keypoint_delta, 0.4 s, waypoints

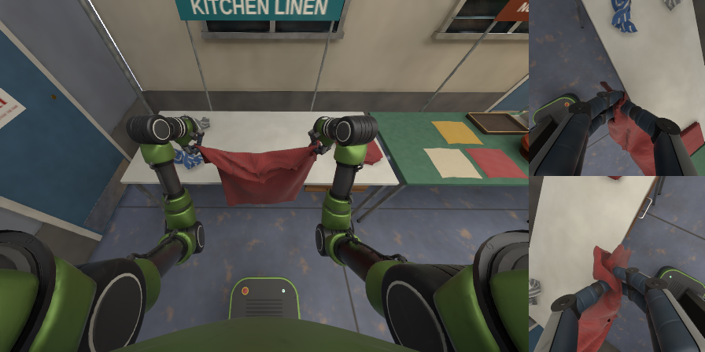R 200 490 477, 4 94 33, 53 26 -81, 0, tips 0 -12 143, 12 2 146, -12 3 145. L -259 490 476, -5 95 32, 52 -25 81, 0, tips 0 11 144, 12 0 147, -12 -3 146. Base. Head 0 55. Camera 1731, 0 82 57, 100 0 0

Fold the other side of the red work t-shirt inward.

R500537500497499503502501495t500527484i500475485m500480488 L500537499t500470481i500526484m500523486 B500500500 E500499
